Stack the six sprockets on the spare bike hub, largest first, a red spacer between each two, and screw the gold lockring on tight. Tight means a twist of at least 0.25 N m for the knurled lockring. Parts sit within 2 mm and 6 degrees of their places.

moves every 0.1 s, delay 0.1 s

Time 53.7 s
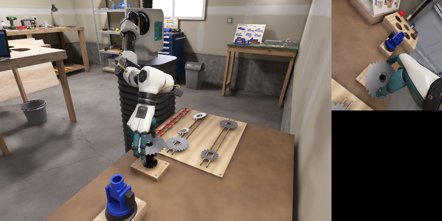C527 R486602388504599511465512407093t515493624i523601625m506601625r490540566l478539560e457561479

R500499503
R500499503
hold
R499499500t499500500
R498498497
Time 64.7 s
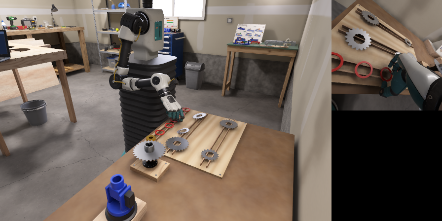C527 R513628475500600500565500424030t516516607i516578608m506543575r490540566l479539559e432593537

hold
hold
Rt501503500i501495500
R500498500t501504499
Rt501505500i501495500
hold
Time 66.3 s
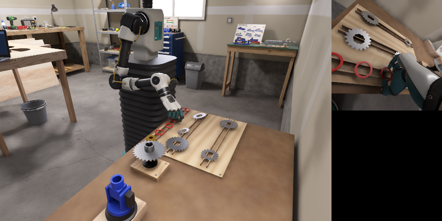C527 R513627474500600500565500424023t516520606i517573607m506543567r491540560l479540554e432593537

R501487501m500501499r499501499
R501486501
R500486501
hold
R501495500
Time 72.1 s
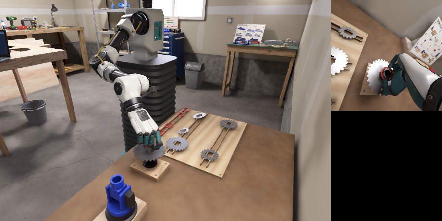C527 R487607391498600495566498425024t516520606i517574607m506544566r490541559l479540553e429555480

Rm500500499r500501499l500501499
Rt500501500i500498500m500500499r500500499l500501500
Rt500499500i500501500m500500501r500499500l500499500
Rt498497500i499503500m500500501r500499501l500499501
Rt498496501i499504501
Rt500496501
R500498502t501498500
Rt501499500i500500499m500499503r500500502l501500502
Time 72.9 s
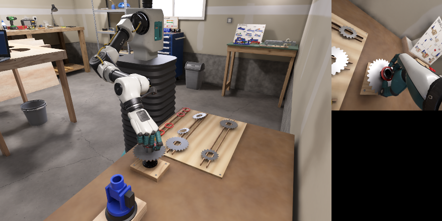C527 R487607391498600495566498425029t514517607i516578608m506544566r490541559l478540554e429555480

Ri500500499m500499505r500501503l501499503
Rm500500506r500500504l501498503
Rm500500505l500499503
R500496502r500500502
R500494502r500500502
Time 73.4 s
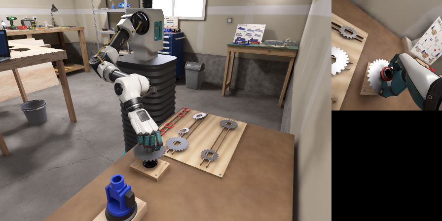C527 R487607391498600495566498425030t516516607i516578607m506544573r490541564l479538558e429555480

R500491502l500500501
R500488501l501500501
R500484501r500499501
R500483502
R500487502
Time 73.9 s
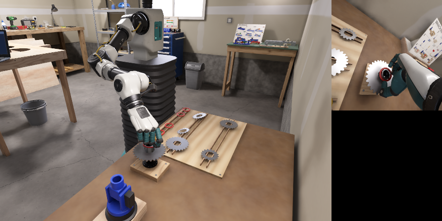C527 R487603391498600495566498425030t516516607i516578607m506543574r490541565l479538559e428552479

hold
hold
hold
R500497502499504499500
R499496502498508498500
R498495502497512496500
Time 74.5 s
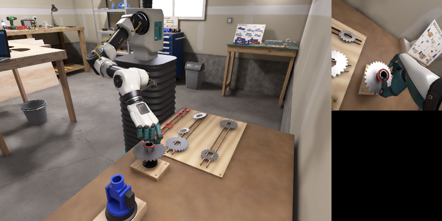C527 R487601391498600495565498424030t516516607i516578607m506543574r490540566l479539559e426550479

R498495503496515496500
R499496503496518495500
R500496503496519494500
R500497503496519493500
R499497503496519494500
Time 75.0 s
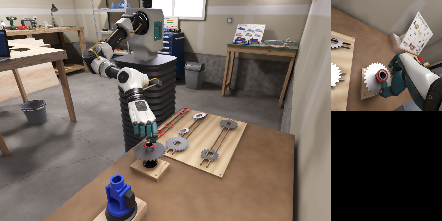C527 R487599391503599489543489411030t516516607i516578607m506543574r490540566l479539559e421550480

R499497503497519494500
R499497502497519493500
R500497502497519493500
R499498502497519493500
R499498502498519492500
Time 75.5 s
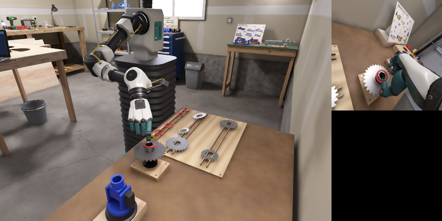C527 R486598392510598481508480402030t516516607i516578607m506543574r490540566l479539559e422556484

R499498502498519492500
R500498503498518492500
R500498503498518492500
R500498502499518492500
R499499502499518491500
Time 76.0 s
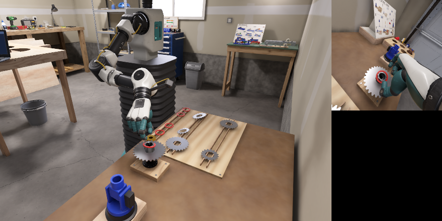C527 R486598392516595474479478405030t516516607i516578607m506543574r490540566l479539559e426562486

R499499502499518491500
R499499502499518491500
R500499502500518491500
R500500502500517491500
R499500502500515491500
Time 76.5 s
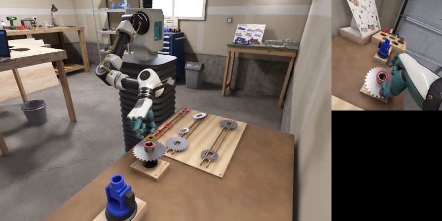C527 R486598392522592468448483416030t516516607i516578607m506543574r490540566l479539559e433567488

R499500502500513492500
R499500502500510494500
R500500502500508496500
hold
R500499501500502499500
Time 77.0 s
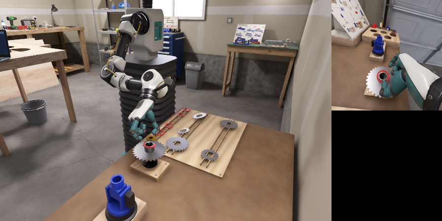C527 R486599392525589463431490429030t516516607i516578607m506543574r490540566l479539559e437570489

hold
hold
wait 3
R500497501
hold
hold
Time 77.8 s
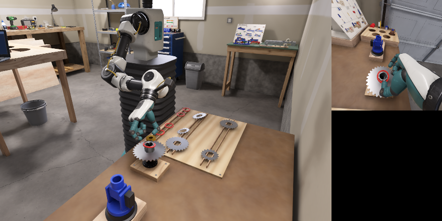C527 R486599392525589463429491430030t516516607i516578607m506543574r490540566l479539559e438570489

hold
R501505500
R502512499
R503515498
R503512499
R501506500
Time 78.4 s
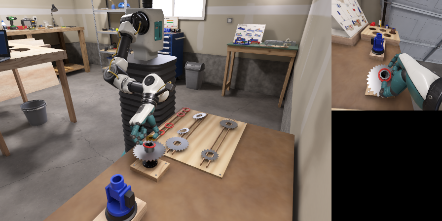C527 R487604391526589463429491430030t516516607i516578607m506543574r490540566l479539559e440572490

hold
hold
hold
R500499501499500500500
R500501500
R500502500
